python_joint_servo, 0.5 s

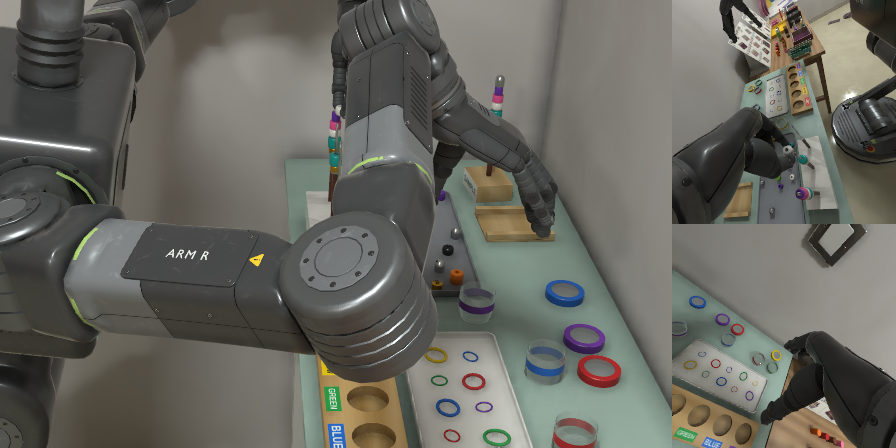R joints 111 35 -72 114 -106 101 -106, 471 -98 1054, 0 0 -100, 100 0 0, 96, tips 15 -12 123, 21 106 124, 4 106 125, -13 107 122, -28 104 102. L joints 112 82 -88 102 130 -89 -46, 372 349 984, -17 -5 -98, -26 97 0, 4, tips 15 -33 125, 15 -61 126, 7 -44 71, -10 -41 63, -21 -39 57. Torso joints 203. Base. Camera 235 -1071 1584, 8 87 -48, 100 -7 4
right.servo_j([1.946, 0.612, -1.257, 1.988, -1.846, 1.766, -1.844])
right.gripper.move(0.096)
right.move_thumb(0.015, -0.012, 0.123)
right.move_index(0.021, 0.106, 0.124)
right.move_middle(0.004, 0.106, 0.125)
right.move_ring(-0.013, 0.107, 0.122)
right.move_little(-0.028, 0.104, 0.102)
left.servo_j([1.948, 1.431, -1.530, 1.777, 2.271, -1.552, -0.811])
left.gripper.move(0.004)
left.move_thumb(0.015, -0.033, 0.125)
left.move_index(0.015, -0.061, 0.126)
left.move_middle(0.007, -0.044, 0.071)
left.move_ring(-0.010, -0.041, 0.063)
left.move_little(-0.021, -0.039, 0.057)
torso.move(0.203)
base.move(0.000, 0.000, 0.000)

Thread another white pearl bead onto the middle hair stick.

left.servo_j([1.910, 1.461, -1.544, 1.819, 2.248, -1.503, -0.838])
left.gripper.move(0.000)
left.move_thumb(0.015, -0.036, 0.125)
left.move_index(0.015, -0.059, 0.125)
left.move_middle(0.007, -0.044, 0.070)
left.move_little(-0.021, -0.039, 0.058)
